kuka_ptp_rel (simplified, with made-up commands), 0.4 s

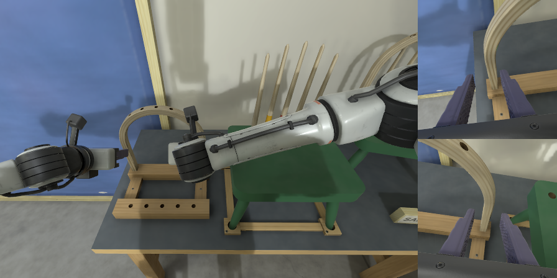R joints 95 6 -111 100 41 -78 -72, 563 22 197, 76 -1 -65, 0 -100 1, 44. L joints 62 65 -79 120 -153 59 70, 565 285 176, 75 0 -66, 0 -100 0, 44. Torso joints 328. Base. Head 0 42. Camera 154 0 604, 74 0 -67, 0 -100 0

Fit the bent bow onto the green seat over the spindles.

R: PTP_REL {A1 -3.93, A2 -1.28, A3 -2.54, A4 -4.00, A5 -3.76, A6 2.54, A7 1.15}
L: PTP_REL {A1 -2.04, A2 -2.48, A3 -0.55, A4 -2.87, A5 -2.94, A6 -1.18, A7 1.26}
